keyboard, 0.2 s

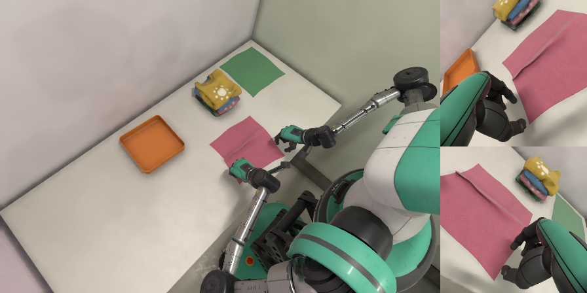R 352 931 503, 0 100 0, -73 0 69, 17, tips 15 24 124, 15 70 125, 6 44 74, -9 40 65, -22 40 59. L 175 931 367, 1 100 0, 54 -1 -84, 17, tips 15 -24 125, 15 -69 126, 6 -43 74, -10 -40 66, -22 -39 59. Base. Camera 992, 9 88 46, 100 -10 0

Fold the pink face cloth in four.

R> d1 f15 e3 L> a1 f15 w6 x1
